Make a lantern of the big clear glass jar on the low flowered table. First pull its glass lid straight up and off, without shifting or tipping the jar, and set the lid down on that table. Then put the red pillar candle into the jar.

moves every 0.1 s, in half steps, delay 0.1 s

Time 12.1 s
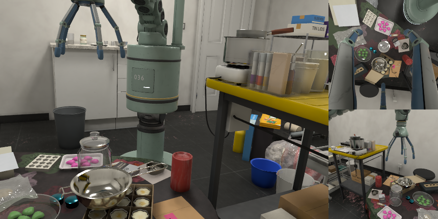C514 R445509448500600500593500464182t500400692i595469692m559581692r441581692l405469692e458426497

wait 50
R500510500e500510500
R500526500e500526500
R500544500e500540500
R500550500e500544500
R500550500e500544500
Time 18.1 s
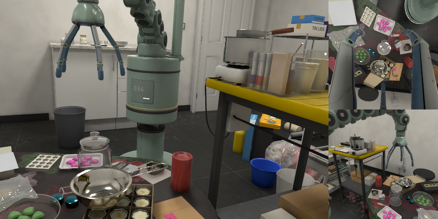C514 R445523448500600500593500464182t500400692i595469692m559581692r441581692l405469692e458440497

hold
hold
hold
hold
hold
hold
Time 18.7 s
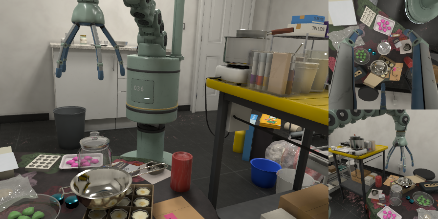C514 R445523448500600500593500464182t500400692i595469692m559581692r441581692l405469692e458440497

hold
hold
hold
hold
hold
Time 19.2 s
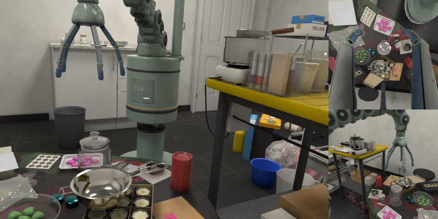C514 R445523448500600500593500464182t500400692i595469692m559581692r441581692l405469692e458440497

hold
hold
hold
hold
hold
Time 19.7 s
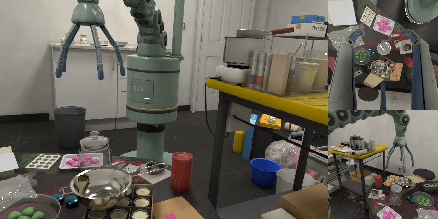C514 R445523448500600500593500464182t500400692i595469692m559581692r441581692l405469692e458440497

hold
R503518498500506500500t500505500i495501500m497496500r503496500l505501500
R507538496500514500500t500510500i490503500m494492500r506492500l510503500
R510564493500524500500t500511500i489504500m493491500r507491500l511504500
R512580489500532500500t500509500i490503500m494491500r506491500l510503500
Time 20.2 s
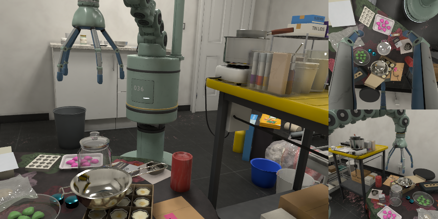C514 R445527447500600500592500460175t500406692i589471692m555576692r445576692l411471692e458441496

R512588489500536500500t500506500i490503500m494491500r506491500l510503500
R511586491498534501500t500505500i490503500m494491500r506491500l510503500
R509582492497532502500t500506500i490503500m494491500r506491500l510503500
R507580496498532501500t500507500i490503500m494491500r506491500l510503500
R503566498497526499500t500508500i490503500m494491500r506491500l510503500
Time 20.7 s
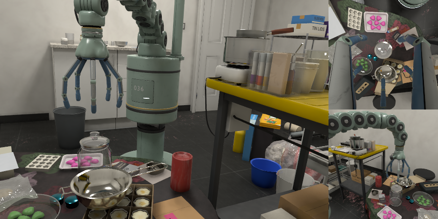C514 R448549445500600501576501435142t500419692i572477692m544561692r456561692l428477692e460453492

R500546500497518499500t500508500i489503500m493491500r507491500l511503500
R500522500498510501500t500509500i490503500m494492500r506492500l510503500
R500508500t500509500i496501500m497496500r503496500l504501500
Rt500509500i497501500m498498500r502498500l503501500
Rt500504500i499500500l501500500
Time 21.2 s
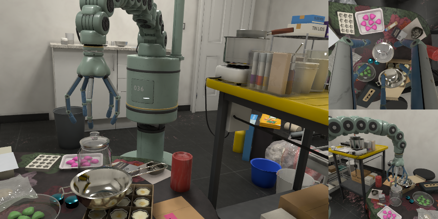C514 R449559444500600500566500425112t500433692i557481692m535548692r465548692l443481692e461460490

Rt500507500i485505499m491487499r509487499l515505499
Rt500501500i499500500m500499500r500499500l501500500
Rt500504500i497501500m499498500r501498500l503501500
Rt500501500i507498500m504506500r496506500l493498500
hold
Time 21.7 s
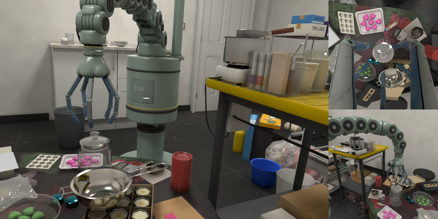C514 R449559444500600500566500425100t500440692i552483692m532544692r468544692l448483692e460459490

Rm502503500r498503500
hold
R500504500t500504500i495502500m497496500r503496500l505502500
R500514500t500505500m497496500r503496500
R500524500t500505500m497496500r503496500
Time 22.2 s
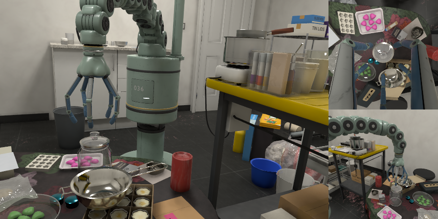C514 R449559444500600500566500425101t500443692i554482691m533546692r467546692l446482691e460460490

R499532498t500505500i495502500m497496500r503496500l505502500
R499534498t500505500m497496500r503496500
R500534500t500505500i495502500m497496500r503496500l505502500
R500532500t500505500i495502500m497496500r503496500l505502500
R500528500t500505500i495502500m497496500r503496500l505502500
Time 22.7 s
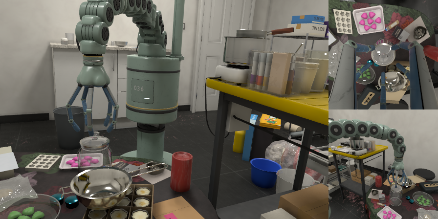C514 R449568444500600500566500425083t500452692i545485691m528539692r472539692l455485691e460467489

R500520500t500505500i495502500m497496500r503496500l505502500
Rt500506500i495502500m497496500r503496500l505502500
Rt500506500i495502500m497496500r503496500l505502500
Rt500506500i495502500m497496500r503496500l505502500
Rt500506500i495502500m497496500r503496500l505502500
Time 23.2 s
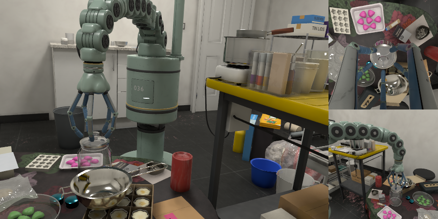C514 R449571444500600500566500425068t500461692i538488692m524533692r476533692l462488691e460468489

Rt500506500i495502500m497496500r503496500l505502500
Rt500506500i495502500m497496500r503496500l505502500
Rt500506500i495502500m497496500r503496500l505502500
Rt500506500i495502500m497496500r503496500l505502500
Rt500506500i495502500m497496500r503496500l505502500
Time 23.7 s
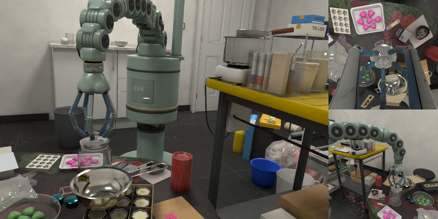C514 R449571444500600500566500425051t500471692i530490691m519527692r481527692l470490691e460468489

Rt500506500i495502500m497496500r503496500l505502500
Rt500506500i495502500m497496500r503496500l505502500
Rt500506500i495502500m497496500r503496500l505502500
Rt500506500i495502500m497496500r503496500l505502500
Rt500500499i495502500m497496500r503496500l505502500
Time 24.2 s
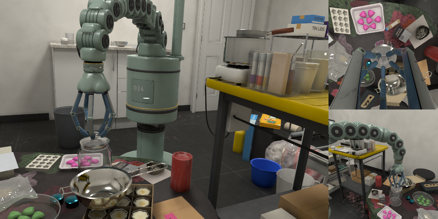C514 R449571444500600500566500425034t500480692i522493691m515520692r485520692l478493691e460468489

Ri495502500m497496500r503496500l505502500
Ri499500500m500500499r500499500l505502500
Rt500507498i493502497m495494497r504494497l507502497
Rt500513496i484505493m490486493r510486493l515505493
Rt500514495i481506492m488483493r512484492l518506492
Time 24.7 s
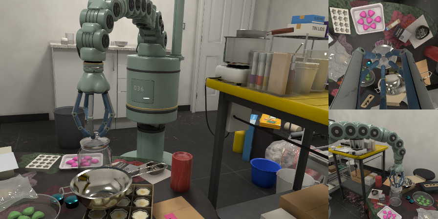C514 R449571444500600500566500425028t500483691i518494692m513518691r488517691l483494692e460468489

Rt500512496i483506493m489485493r511486493l516505493
Rm489485494r510486494
hold
Rl515505494
hold
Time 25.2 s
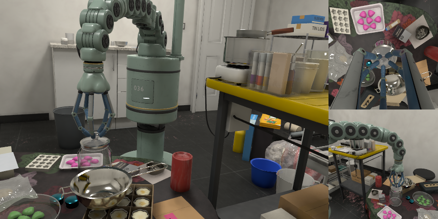C514 R449571444500600500566500425027t500484691i518494691m513517691r488517691l483495691e460468489

hold
hold
hold
hold
R500492500
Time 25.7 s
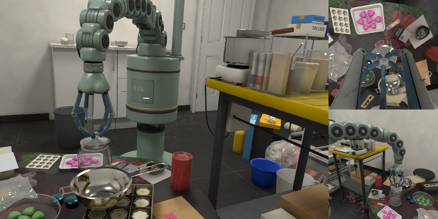C514 R449571444500600500566500425027t500484691i518494691m513517691r488517691l483495691e460468489

R500480500
R502466499
R506458498
R523460499t500513495i483506493m488484492r511485493l516506493
R543468496t500514494i480507492m486482491r513483492l518507492
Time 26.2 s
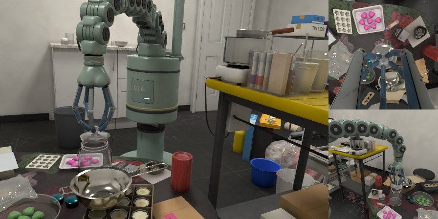C514 R449565444500600500566500425027t500484691i518494691m513517691r488517691l483495691e461463490

R568480491t500516494i478508491m485480490r514481491l520508491
R583492488t500517493i477508490m484479490r515480490l521508491
R594500490i477508490m484479490l521508491
R594508490m484479490l521508491
R587528490
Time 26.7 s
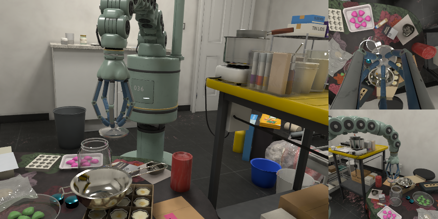C514 R467561442499600500566500425026t500484691i517494691m513517691r488517691l484495691e472460489

R569554492i478508490l521508491
R543576496i478508490m484479489l521508491
R521592498i478509490m484479489l521508491
R506602501i478509490m484479489l521508491
R502610503i478509490m484479489l521508491
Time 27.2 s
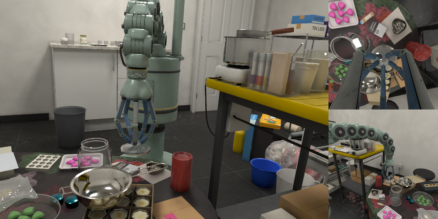C514 R482576440499600500566501425026t500484691i517494691m512517691r488517691l484495691e482472485

R499610503i478509490m484479489l520508491
R498602501i478509490m483479489l520509491
R496578501i478509490m483480489l520509491
R496554501497500499500i478509490m483480489l520509491
R498532501i478509490m483480489l520509491
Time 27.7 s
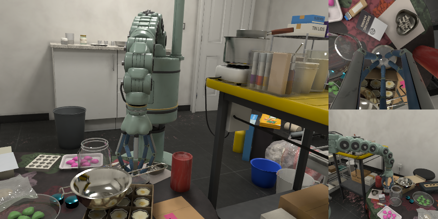C514 R483602440500600501566501425026t500484691i517494691m512517691r488517691l484495691e482496484

R498520501i478509491m483480490r515481491l520509492
Rt500517493i478509491m483480490r515481491l520509492
Ri478509491m483480490r515481491l520509492
Ri478509491m483480490r515481491l520509492
Ri478509491m483480490r515481491l520509492
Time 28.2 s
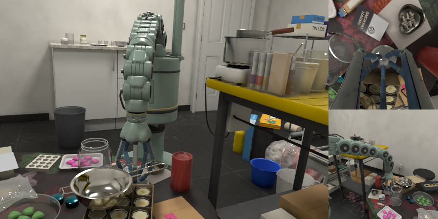C514 R482606440500600500566500425026t500484691i517494691m513517691r488516691l484495691e482500485

Ri478509491m483480490r515481491l520509492
Ri478509491m483480490r515481491l520509491
Ri478509491m483480490r515481491l520509491
Ri478509491m483480490r515481491l520509491
R500502500i478509491m483480490r515481491l520509492
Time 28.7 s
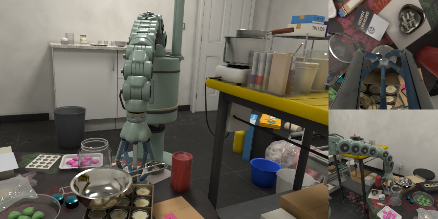C514 R482606440500600500566500425026t500484690i517494691m513517691r488517691l484495691e482500485

Ri478510491m483480490r515481491l519509492
Ri478510491m483480490r515481491l519509492
Ri478510491m483480490r515481491l519510492
Ri478510491m483480490r515481491l519510492
Ri478510491m483480490r515481491l519510492
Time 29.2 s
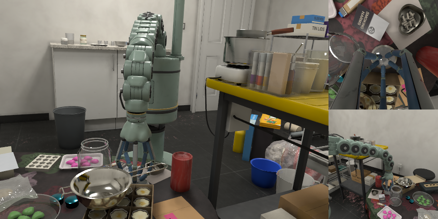C514 R482606440500600500566500425026t500484690i517494691m513517691r488517691l484495691e482500485

Ri478510491m483480490r515481491l519510492
Ri478510491m483480490r515481491l519510492
Ri478510491m483480490r515481491l519510492
Ri478510491m483480490r515481491l519510492
Ri478510491m483480490r515481491l519510492
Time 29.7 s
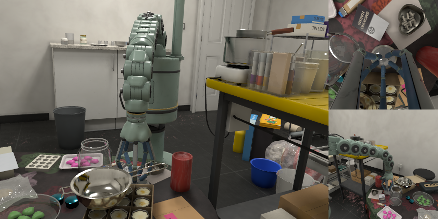C514 R482606440500600500566500425026t500484690i517494691m513517691r488517691l484495691e482500485

Ri480510491m483481490r515482491l518509492
Rt500508497i490505496m492491496r507491496l509505496
Rt500499500i500500501m500500501r500500501l500500501
Ri501500500m501501500r499501500l499500500
Rt500499500i501500500m501501500r499501500l499500500
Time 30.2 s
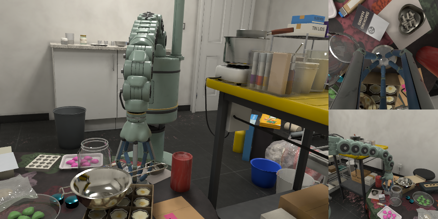C514 R482606440500600500566500425029t500483691i519494692m513519692r487518692l482494692e482500485

R500492500t500498499i501500499m501501499r499501499l498499499
R500476500t500497500i503499500m501502500r498502500l497499500
R500448500t500490501i509497500m505507500r495507500l490497500
R500422500t500485501i513496500m508511500r492511500l486495500
R507404500t500482501i516495500m510514500r490513500l483495500
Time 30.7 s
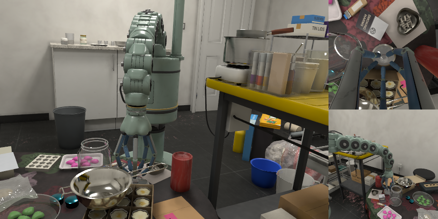C514 R482599440500600500566500425043t500474691i526492692m517524691r483523691l475492691e481494484

R520402501t500482500i516495500m510514500r490514500l483495500
R543412503t500487500i513496500m507510500r493510500l487496500
R568432505m503504500r497505500
R590456510
R603480513
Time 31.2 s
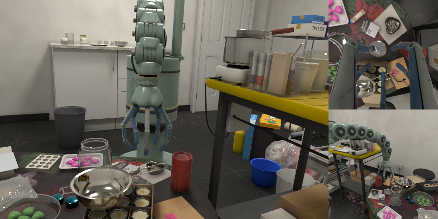C514 R495577442500600499566500425084t500452691i546485692m529540691r472539691l454485691e491471487

R603494513e575498508
R603500513
R584500511
R558498507
R534498501
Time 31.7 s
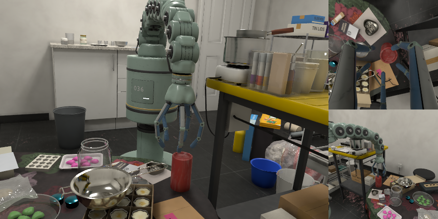C514 R517576445500600500566500425084t500452691i546485692m529539691r472539691l454485691e505471488

R514500500
hold
hold
hold
hold
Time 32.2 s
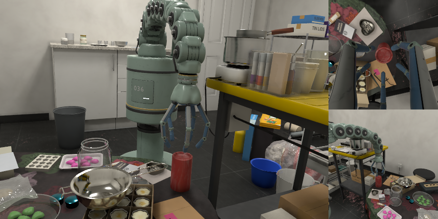C514 R520576445500600500566500425084t500452691i546485692m529539691r472539691l454485691e508471488

hold
hold
hold
hold
hold
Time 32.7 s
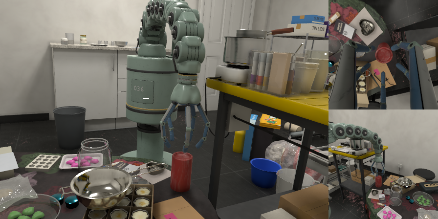C514 R520576445500600500566500425084t500452691i546485692m529539691r472539691l454485691e508471488

hold
R502510499
R502522499
R503532501
R503534501
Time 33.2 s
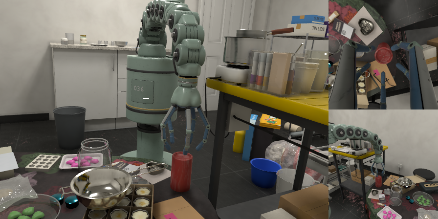C514 R520579444500600500566500425084t500452691i546485692m529539691r472539691l454485691e508473488

R501536502
R500534500
R500530500
R500526500
hold
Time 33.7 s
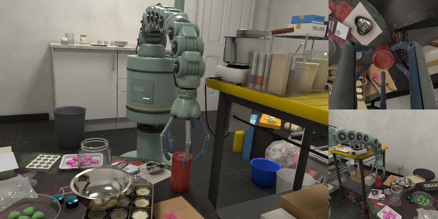C514 R520587445500600500566500425084t500452691i546485692m529539691r472539691l454485691e508481487

hold
R501500502
hold
hold
hold
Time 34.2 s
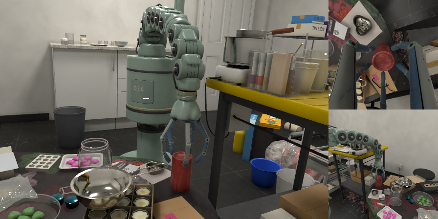C514 R521589445500600500566500425084t500452691i546485692m529539691r472539691l454485691e508482487

hold
hold
hold
hold
hold
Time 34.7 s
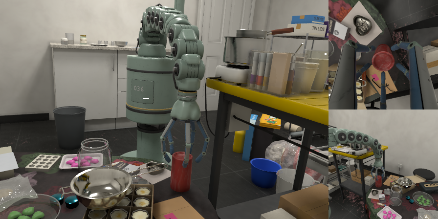C514 R521589445500600500566500425084t500452691i546485692m529539691r472539691l454485691e508482487

hold
hold
hold
Rt500504500i496501500m498497500r502497500l504501500
Rt500505500i495502500m497496500r503496500l505502500
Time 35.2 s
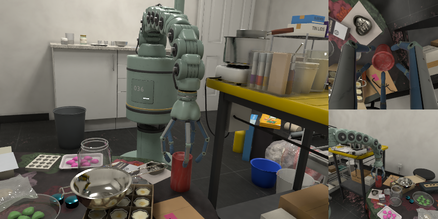C514 R521589445500600500566500425082t500453691i545485692m528539691r472538691l455485691e508482487

Rt500505500m497496500r503496500
Rt500505500i495502500m497496500r503496500l505502500
Rt500505500i495502500m497496500r503496500l505502500
Rt500505500i495502500m497496500r503496500l505502500
Rt500505500i495502500m497496500r503496500l505502500
